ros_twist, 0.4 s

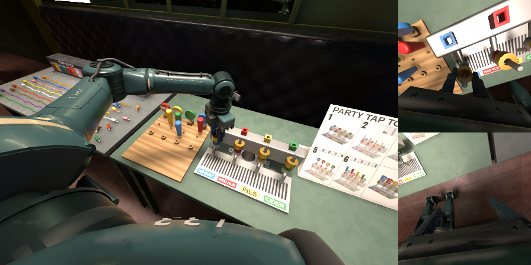R 309 -368 384, 0 0 -100, 0 -100 0, 110. L 491 205 149, 0 0 -100, -48 -87 0, 33. Base. Head 32 45. Camera 99 43 585, 60 37 -71, 52 -85 0

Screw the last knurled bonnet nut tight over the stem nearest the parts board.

right_twist: {linear: {x: 0.000, y: 0.000, z: 0.000}, angular: {x: 0.00, y: 0.00, z: 0.00}}
right_gripper: {position: 0.110}
left_twist: {linear: {x: 0.000, y: 0.000, z: 0.002}, angular: {x: 0.00, y: 0.00, z: -2.06}}
left_gripper: {position: 0.023}
cmd_vel: {linear: {x: 0.000, y: 0.000}, angular: {z: 0.000}}
head: {pan: 0.00, tilt: 0.00}
